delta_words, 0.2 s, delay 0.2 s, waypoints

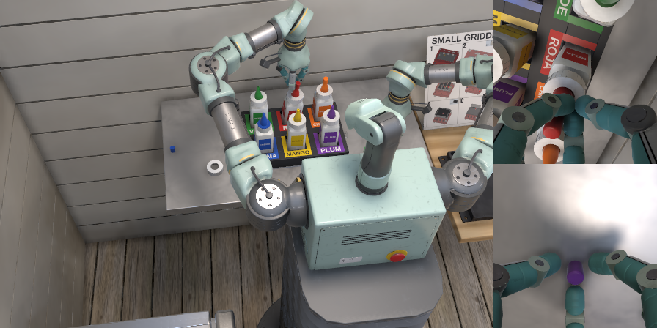R 410 1480 1178, 0 100 0, -66 0 -75, 28, tips 0 -22 146, 19 11 146, -19 11 146. L 106 1302 1216, 0 100 -1, -82 1 58, 1, tips 0 9 146, 8 -4 148, -6 -5 148. Base. Camera 1497, -2 81 58, 100 2 0

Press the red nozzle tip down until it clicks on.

R right 0 tipaway 0 open 1t500499500i500500500m500500500 L left 4 away 2 close 1t500495499i493503496m507504496 B500500500
